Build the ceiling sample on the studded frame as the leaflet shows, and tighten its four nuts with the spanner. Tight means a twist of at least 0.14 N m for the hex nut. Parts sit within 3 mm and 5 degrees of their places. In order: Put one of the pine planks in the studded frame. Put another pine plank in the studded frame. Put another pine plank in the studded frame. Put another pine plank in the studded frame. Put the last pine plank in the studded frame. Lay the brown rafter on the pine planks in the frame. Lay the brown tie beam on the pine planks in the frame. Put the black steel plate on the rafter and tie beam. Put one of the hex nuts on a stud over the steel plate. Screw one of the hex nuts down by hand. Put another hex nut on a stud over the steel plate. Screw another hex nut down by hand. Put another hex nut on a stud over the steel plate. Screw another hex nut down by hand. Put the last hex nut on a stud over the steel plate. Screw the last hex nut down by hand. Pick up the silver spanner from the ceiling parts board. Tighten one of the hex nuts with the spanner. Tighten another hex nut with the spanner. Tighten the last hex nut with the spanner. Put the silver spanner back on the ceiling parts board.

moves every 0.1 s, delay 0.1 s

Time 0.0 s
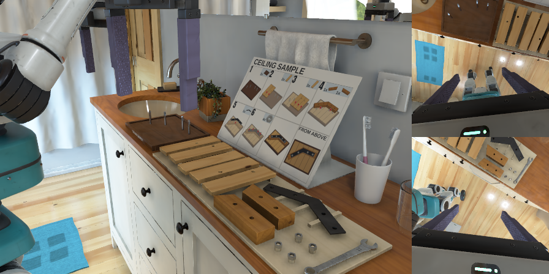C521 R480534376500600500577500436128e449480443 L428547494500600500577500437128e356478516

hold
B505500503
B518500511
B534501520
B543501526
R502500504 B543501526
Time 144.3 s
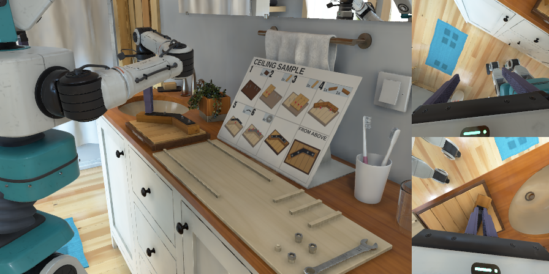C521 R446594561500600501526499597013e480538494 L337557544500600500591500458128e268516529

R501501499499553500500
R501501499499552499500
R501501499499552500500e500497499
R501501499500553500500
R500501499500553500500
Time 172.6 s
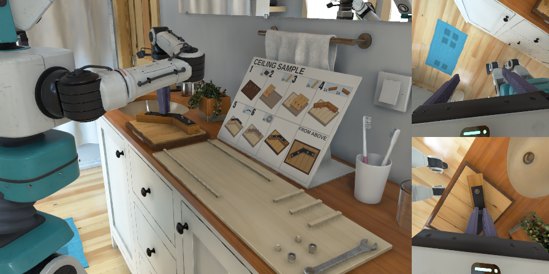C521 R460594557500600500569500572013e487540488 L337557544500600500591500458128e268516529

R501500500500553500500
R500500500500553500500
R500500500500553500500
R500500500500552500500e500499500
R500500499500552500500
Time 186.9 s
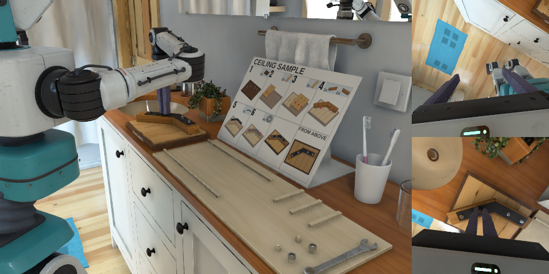C521 R460594557500600500562500421013e487539488 L337557544500600500591500458128e268516529

R500500500500552500500e500497499
R500500500500552500500
R500500500501553500500
R500500500501553500500
R500500500500549500510e501498498
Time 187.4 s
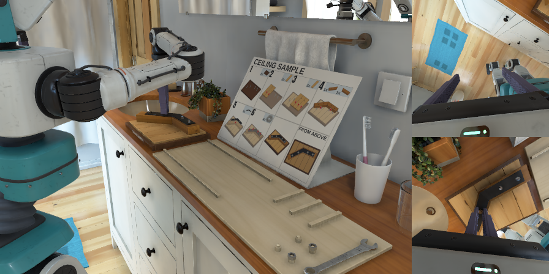C521 R460594557500600500466500406013e487539488 L337557544500600500591500458128e268516529

R500500500500530500506
R500500500500510500500
hold
R500500500500496500500
R500500500500477500500
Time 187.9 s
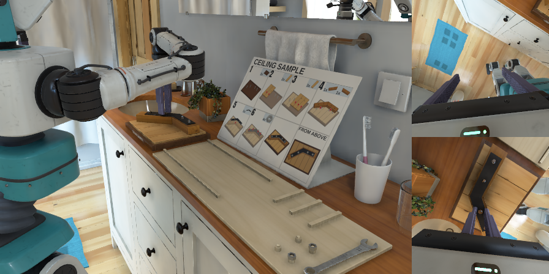C521 R460594557500600500435500424019e487538488 L337557544500600500591500458128e268516529

R500500500500458500500
R500500500500449500500
R500500500500447500500e500499500
R500500500500447500500
R500500500500448500500
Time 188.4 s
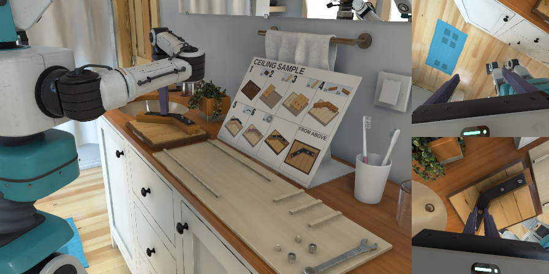C521 R460594557500600500513500401019e487539488 L337557544500600500591500458128e268516529

R500500500500448500500
R500500500500447500500e500499500
R500500500500447500500
R500500500500448500500
R500501500500448500500
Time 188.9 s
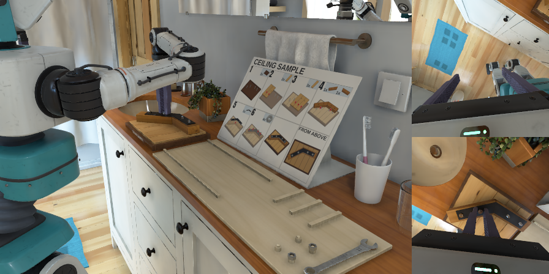C521 R460594557500600500591500458019e488540488 L337557544500600500591500458128e268516529

R500500500500447499500e499497501
R500500500500447499500
R500500500500448500500
R500500500500448500500
R501500500500447500500
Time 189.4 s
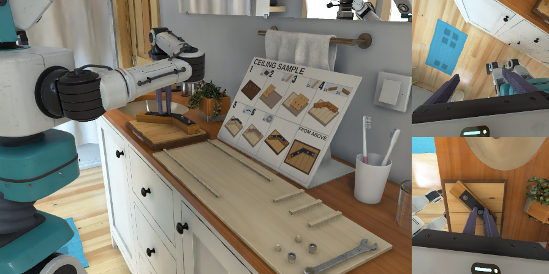C521 R460594557500600500584500554019e487540488 L337557544500600500591500458128e268516529

R500500500500447500500e500498500
R500500500500448500500
R500500500500448500500
R500500500500448500500
R500500500500447500500e500499500
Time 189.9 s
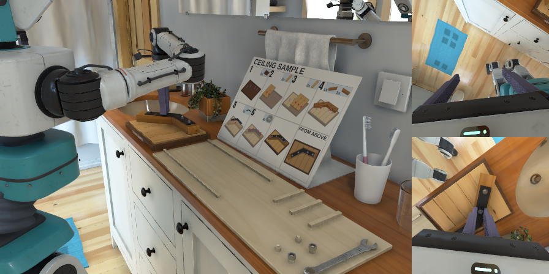C521 R460594557500600500500500600019e487540488 L337557544500600500591500458128e268516529

R500500500500447500500
R500500500501448500500
R500500500500448500500
R500500500500447500500e499498501
R500500500500451500500
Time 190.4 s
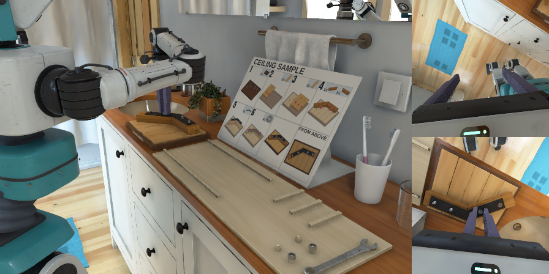C521 R460594557500600500415500553019e487540488 L337557544500600500591500458128e268516529

R500500500500470500500
R500500500500490500500
hold
R500500500500500500497
R500500500500500500496
hold
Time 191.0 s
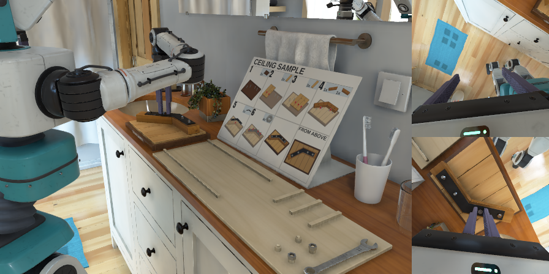C521 R460594557500600500402500519019e487540488 L337557544500600500591500458128e268516529

hold
R500500500500500500497
hold
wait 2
R500500500500523500500
R500500500500546500500e500498500
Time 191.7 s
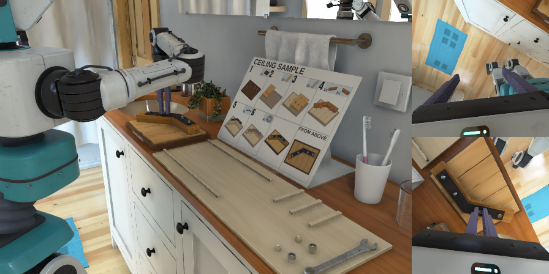C521 R460594557500600500405500532013e487540488 L337557544500600500591500458128e268516529

R500500500500553500500
R500500500500553500500
R500500500500553500500
R500500500500553499500e501499498
R500500500500554499500
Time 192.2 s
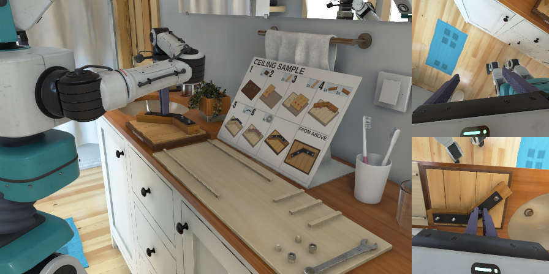C521 R460594557500600500477500597013e487540488 L337557544500600500591500458128e268516529

R500500500500554500500
R500500500500553500500e500497499
R500500500500553500500
R500500500500554500500
R500500500500554500500
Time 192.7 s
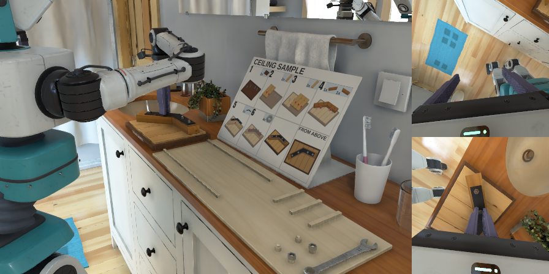C521 R460594557500600500572500570013e487540488 L337557544500600500591500458128e268516529

R500500500500553500500e500498500
R500500500500553500500
R500500500500553500500
R500500500500554500500
R500500500500554500500e501498498
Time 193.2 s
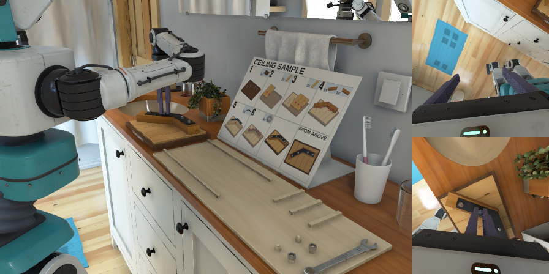C521 R460594557500600500597500475013e487540488 L337557544500600500591500458128e268516529

R500500500500553500500
R500500500500553500500
R500500500500553500500
R500500500500553500500e501498498
R500500500500550500500
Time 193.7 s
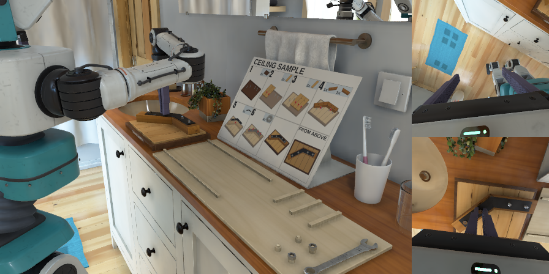C521 R460594557500600500530500404013e487539488 L337557544500600500591500458128e268516529

R500500500500531500500
R500500500500511500500
hold
hold
R500500500500499500507
hold
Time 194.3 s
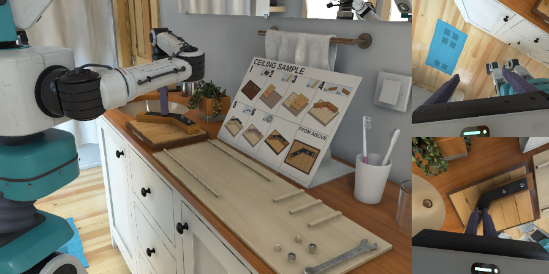C521 R460594557500600500502500400013e487539488 L337557544500600500591500458128e268516529

hold
hold
R500498500
R501490498
R502482494500498500504
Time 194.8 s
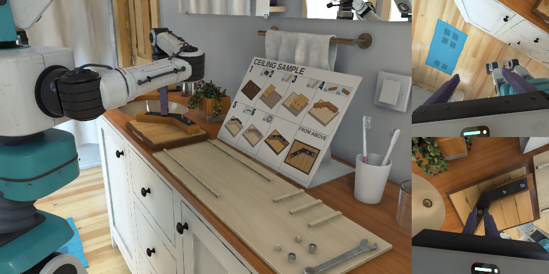C521 R460594557500600500502500400020e487538488 L337557544500600500591500458128e268516529

R508485480500492500500
R514494467500486500500
R518499460500483500500e528501465
R518501457499482500500
R518500456499481500500
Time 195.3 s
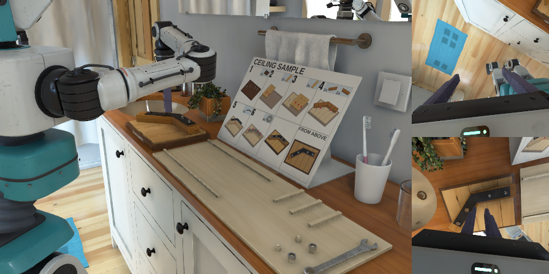C521 R467589542500600501524501403024e499538473 L337557544500600500591500458128e268516529

R518500456499481501500
R518501456499481501500
R518501456499482500500
R519500456499482500500
R519500456499481500500
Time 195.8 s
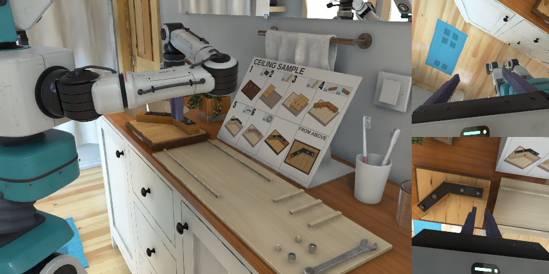C521 R477589518500600501556501417024e509541449 L337557544500600500591499458128e268516529

R518500456499481500500
R518500457499482500500
R518500457498482500500
R518500457499482500500
R518500456499482500500
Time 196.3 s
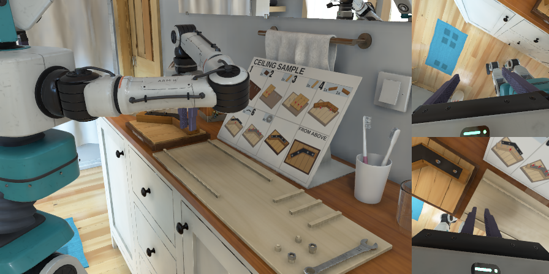C521 R487589494500600501582500442024e510543422 L337557544500600500591499458128e268516529

R518500456499481500500
R518500457499481500500
R518500457499482500500
R518500457499482500500
R518500457499482500500e478505458
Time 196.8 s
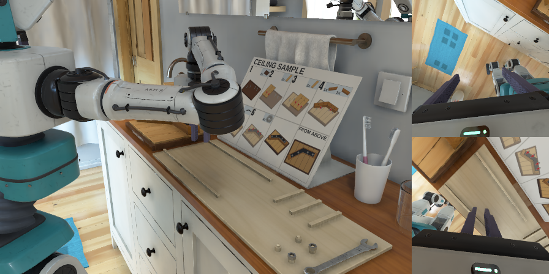C521 R497589469500600501597500474024e502544395 L337557544500600500591499458128e268516529

R518500457499481499500e476506461
R518500457499481499500e472501463
R518500457500482500500e468492464
R518501457500482500500e465484466
R518501457499481500500e465477471
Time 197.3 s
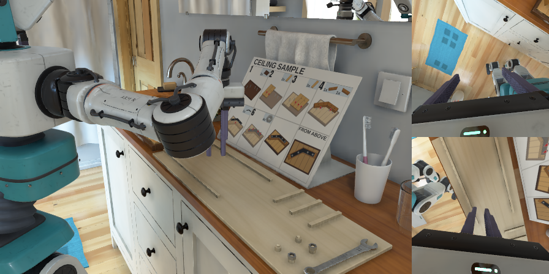C521 R507589445499600501600500509024e485542374 L337557544500600500591500458128e268516529

R519499457499481499500e466476477
R519499457500481499500e469485481
R518499457500481499500e475498485
R518500457499482500500
R518501457499482500500
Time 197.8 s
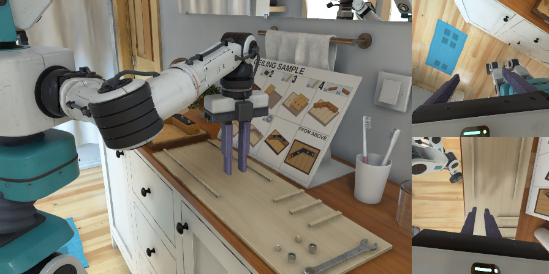C521 R517589421500600501590500543024e469536364 L337557544500600500591500458128e268516529

R518500457500481499500
R518500456500481499500
R518500457499481500500
R519501457499481500500
R519502456499482499500
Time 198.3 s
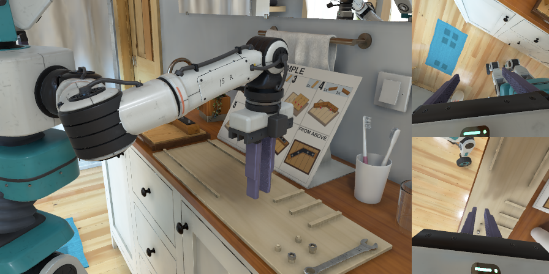C521 R527589397499600501569500572024e463538361 L337557544500600500591500458128e268516529

R518506456499483499500
R516516462499487499500
R514524469499492499500e502510500
R510524479
R506518488
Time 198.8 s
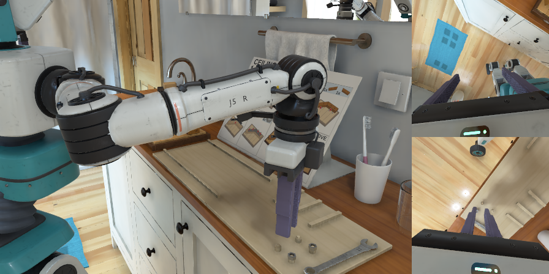C521 R535597376500600500551500586024e463541361 L337557544500600500591500458128e268517529

R503509494
hold
R500500500500500500500
hold
R500501500
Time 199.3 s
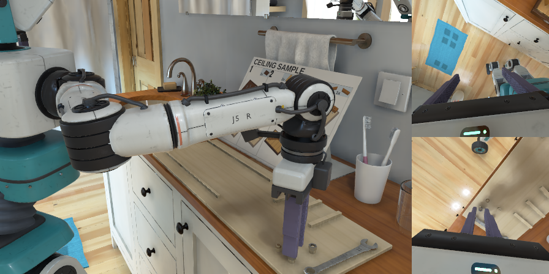C521 R536600374500600500550500586024e463542361 L337557544500600500591500458128e268516529

R500505501
R500509501
R500510500
R500508500
R500504500
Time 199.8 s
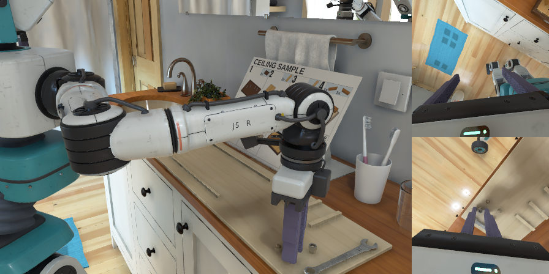C521 R536604374500600500550500586024e463543360 L337557544500600500591500458128e268516529

hold
hold
R500500500500500500497
hold
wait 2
R500500500500500500497
